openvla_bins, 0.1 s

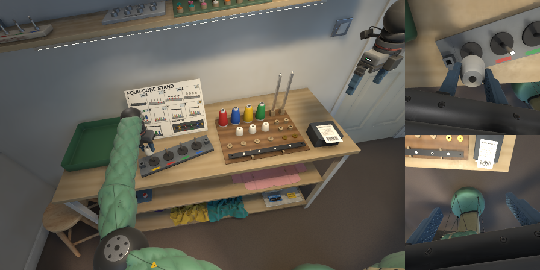R 539 -166 646, 11 66 75, 91 -36 19, 110. L -264 68 945, 11 66 75, 98 5 -18, 39. Base. Camera 855, -11 -66 -75

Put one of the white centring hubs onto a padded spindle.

128 128 128 128 128 128 255 128 128 128 128 128 128 68 128 128 128
